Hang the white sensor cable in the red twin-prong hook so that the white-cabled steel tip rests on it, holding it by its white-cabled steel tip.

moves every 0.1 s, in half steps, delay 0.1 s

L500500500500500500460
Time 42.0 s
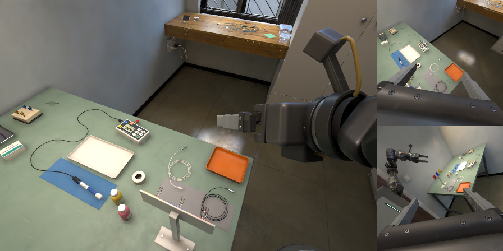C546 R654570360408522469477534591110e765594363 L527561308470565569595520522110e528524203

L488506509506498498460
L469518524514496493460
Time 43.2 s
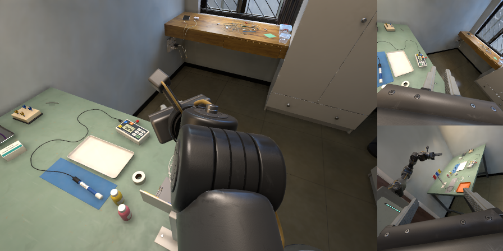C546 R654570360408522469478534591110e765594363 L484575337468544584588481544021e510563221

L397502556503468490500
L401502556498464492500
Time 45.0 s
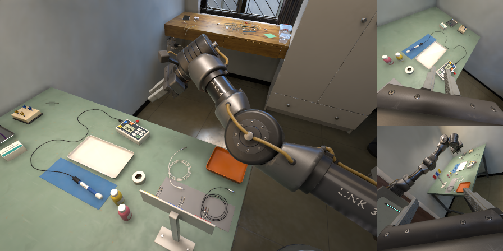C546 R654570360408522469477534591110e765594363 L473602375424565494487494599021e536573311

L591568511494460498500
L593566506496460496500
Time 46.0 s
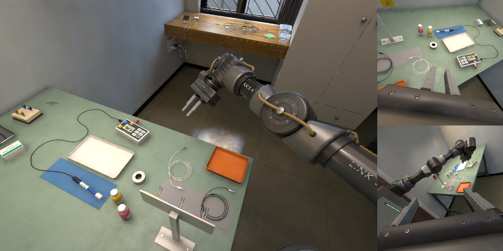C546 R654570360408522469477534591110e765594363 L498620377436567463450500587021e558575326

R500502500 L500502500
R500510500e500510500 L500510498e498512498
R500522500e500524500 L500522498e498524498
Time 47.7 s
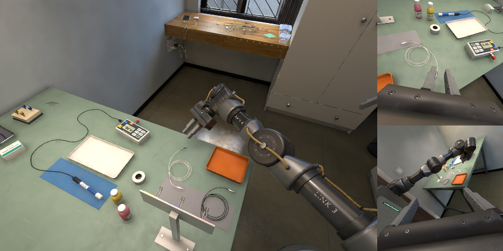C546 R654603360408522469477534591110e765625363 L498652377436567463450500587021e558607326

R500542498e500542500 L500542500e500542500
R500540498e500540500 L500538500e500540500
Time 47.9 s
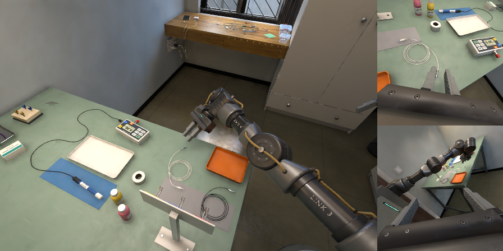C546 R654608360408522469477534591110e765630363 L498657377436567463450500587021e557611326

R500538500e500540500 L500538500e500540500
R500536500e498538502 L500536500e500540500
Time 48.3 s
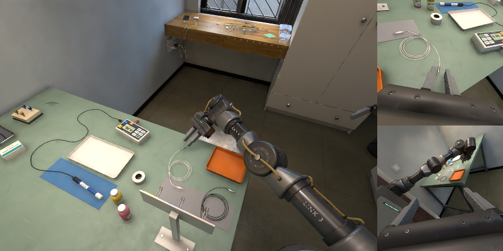C546 R654615360408522469477534591110e765638363 L498664377436567463450500587021e557619326

Le500506500
hold
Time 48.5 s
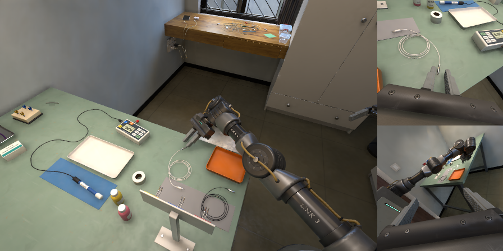C546 R654615360408522469477534591110e765639364 L498664377436567463450500587021e557620326

hold
hold
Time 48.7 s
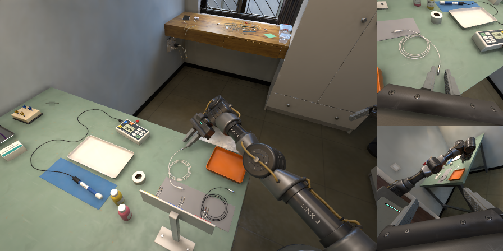C546 R654615360408522469477534591110e765639364 L498664377436567463450500587021e557620326

L500502500500500500492
L498504496
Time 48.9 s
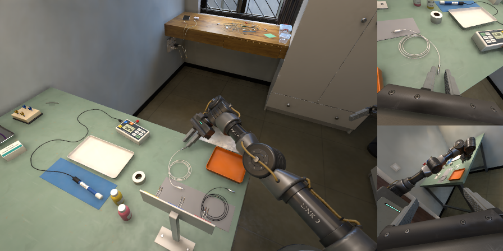C546 R654615360408522469477534591110e765639364 L498665377436567463450500587021e557620326

L496506494
L496510494
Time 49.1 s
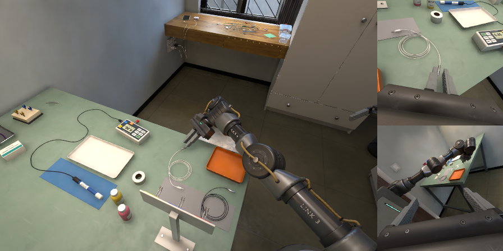C546 R654615360408522469477534591110e765639364 L498665376436567463450500587013e557621326

L496510496
L496510494
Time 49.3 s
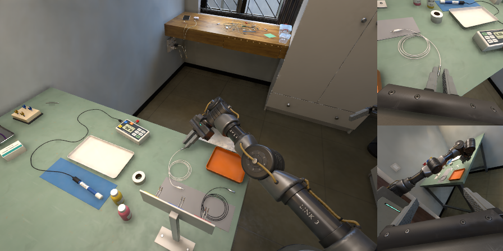C546 R654615360408522469477534591110e765639364 L498666376436567463450500587013e556621325

L496508494
L496508496
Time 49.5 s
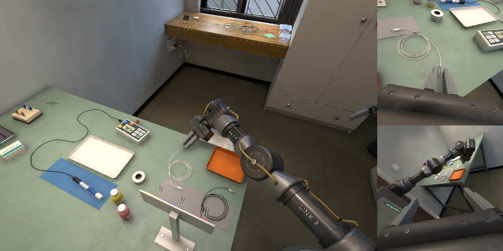C546 R654615360408522469477534591110e765639364 L497667375436567463450500587013e556622325

L496510496
L498508498
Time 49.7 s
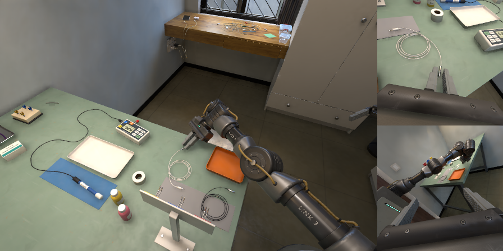C546 R654615360408522469477534591110e765639364 L497668375436567463450500587013e555623325

L500506500
L500504500
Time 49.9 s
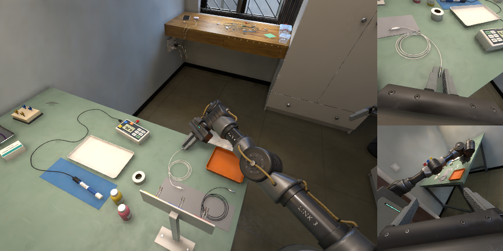C546 R654615360408522469477534591110e765639364 L497669375436567463450500587013e556623325

L500506500
hold
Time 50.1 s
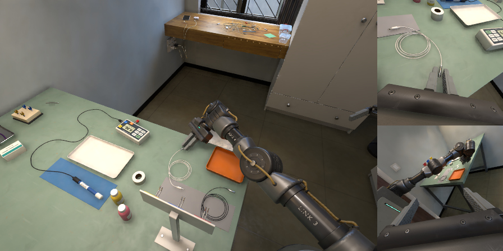C546 R654615360408522469477534591110e765639364 L497669375436567463450500587013e556623325

L500500500
hold
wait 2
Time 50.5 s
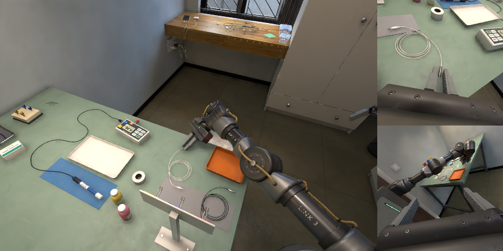C546 R654615360408522469477534591110e765639364 L497669375436567463450500587013e556623325

hold
hold
L500500500500500500487
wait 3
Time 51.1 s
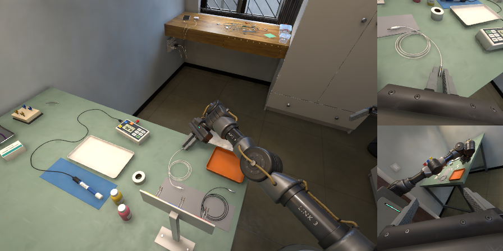C546 R654615360408522469477534591110e765639364 L497669375435567463450500587005e556623325

L500500498
L492490500502502502500
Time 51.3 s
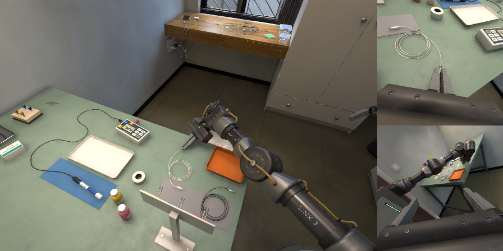C546 R654615360408522469477534591110e765639364 L497669375436567463450500587004e556623325

L480476505504502504500
L463462516514500507500
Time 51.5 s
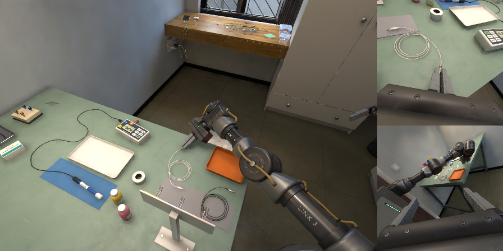C546 R654615360408522469477534591110e765639364 L495667375435567465451498587004e555622324

L450450531529500510500
L442450544543500513500
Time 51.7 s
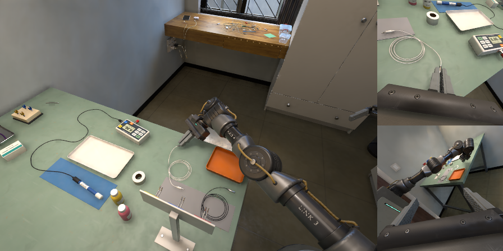C546 R654615360408522469477534591110e765639364 L490662378432567470451489586004e553619324

L439454548551496515500
L443462548555492515500
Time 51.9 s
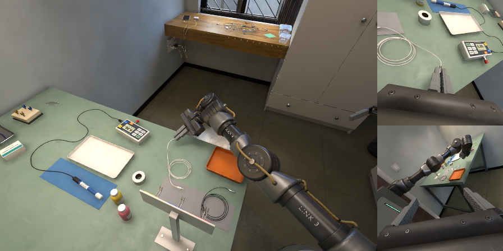C546 R654615360408522469477534591110e765639364 L484657383429568481451471582004e551618323

L449466545557488513500
L454470543559486511500
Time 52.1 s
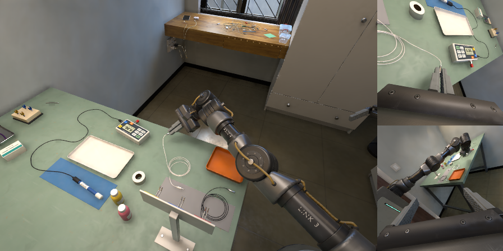C546 R654615360408522469477534591110e765639364 L478654387427568492449454573004e550617322

L458472539559484509500
L464476534556482505500
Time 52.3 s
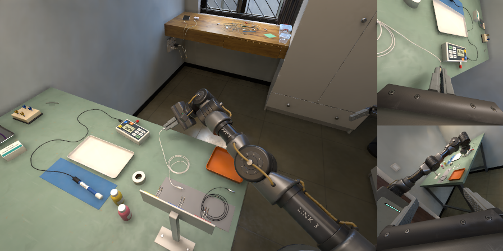C546 R654615360408522469477534591110e765639364 L474651391425566501447439558004e548617321

L468476530556480503500
L471478526556480501500
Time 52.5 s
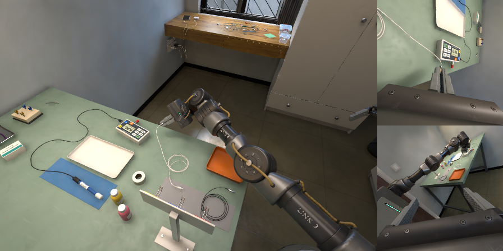C546 R654615360408522469477534591110e765639364 L471649394424565509444428541004e548616321

L473482522556478499500
L475484518554478497500
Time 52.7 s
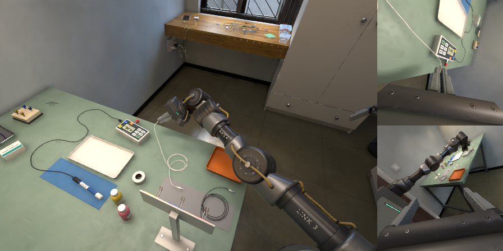C546 R654615360408522469477534591110e765639364 L468647397424563516441422521004e547617320

L479484515554476497500
L483484511554476495500
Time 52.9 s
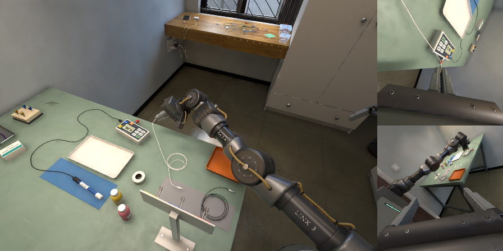C546 R654615360408522469477534591110e765639364 L465645398423560521439421501004e547618319

L485484509554476495500
L484484505552474493500
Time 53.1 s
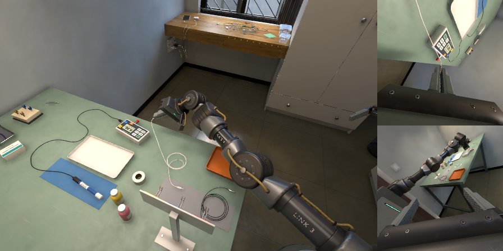C546 R654615360408522469477534591110e765639364 L464643399422557526438424480004e545621318

L486486501552474493500
L492484498552474493500
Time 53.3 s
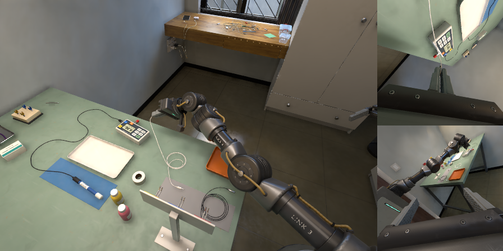C546 R654615360408522469477534591110e765639364 L462642400421555529438431461004e545623318

L492486494552472493500
L494486492550472493500
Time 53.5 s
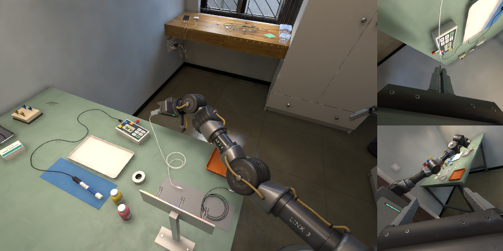C546 R654615360408522469477534591110e765639364 L461640399420551531441442443004e545626317

L497486488550472493500
L501486484550472493500
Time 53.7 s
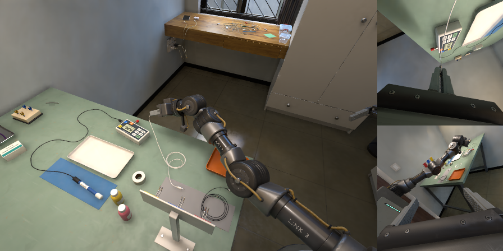C546 R654615360408522469477534591110e765639364 L461639398418548531446455428004e545629317

L501486480552472495500
L504486474550470495500
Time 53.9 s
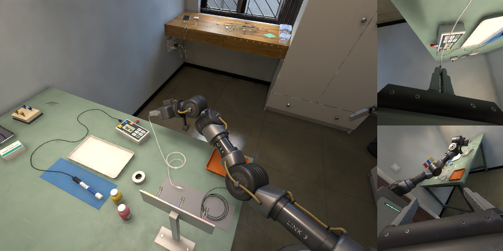C546 R654615360408522469477534591110e765639364 L461637396416544532454472416004e545633316

L506486470548470495500
L510484465548470495500
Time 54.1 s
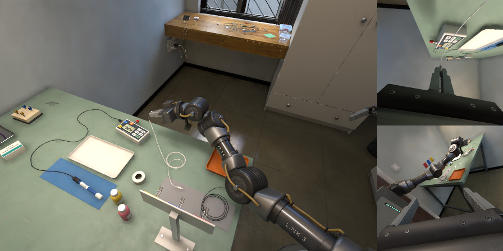C546 R654615360408522469477534591110e765639364 L462636393413540530463488408004e546637315

L513484457548468495500
L519482447548464497500
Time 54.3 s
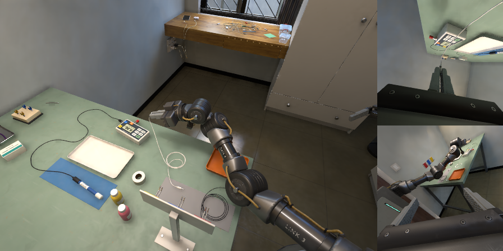C546 R654615360408522469477534591110e765639364 L464634387410536526476510403004e546640314

L524482440544462497500
L528482438538464498500
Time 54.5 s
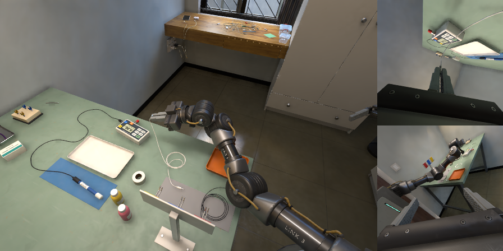C546 R654615360408522469477534591110e765639364 L465632382408534521486522403004e547642314

L528482440530468498500
L523486451520474499500
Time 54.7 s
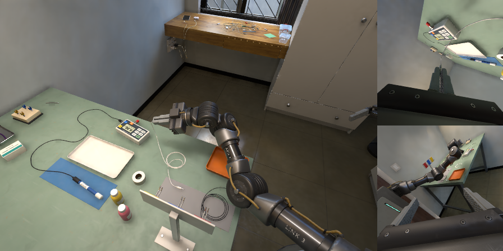C546 R654615360408522469477534591110e765639364 L468631376406532515496533406004e547642315

L518486467512482499500e527492522
L515488477506488500500e556500539
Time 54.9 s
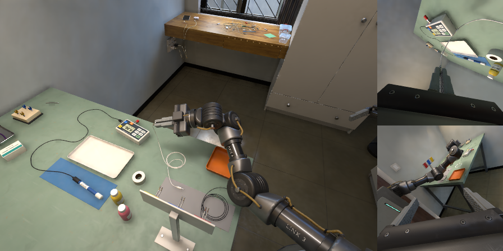C546 R654615360408522469477534591110e765639364 L470629372406532510503538408004e549641316

L515490477504488500500e573504544
L516496471502486500500e568502538
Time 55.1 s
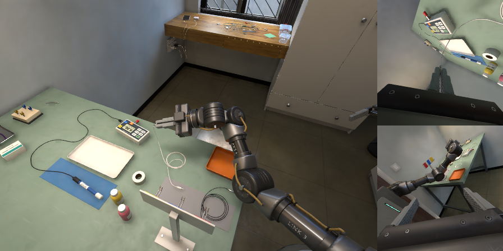C546 R654615360408522469477534591110e765639364 L472628370406532508506540409004e557642321

L516496467504486500500e554498531
L518492463504484498500e550494525
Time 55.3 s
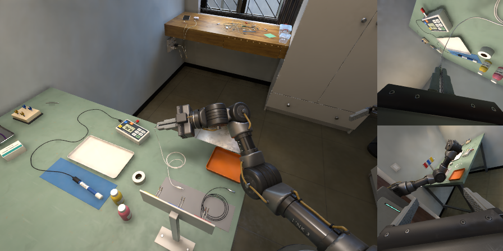C546 R654615360408522469477534591110e765639363 L474628365405532502512542410004e562642324

L523488453504480496500e562484532
L534482440502474494500e574474536
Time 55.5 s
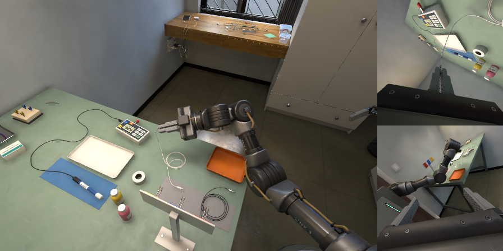C546 R654615360408522469477534591110e765639364 L476627360406534496520544412004e568641327

L545478421500468492500e583458541
L553474407497462488500e582444537
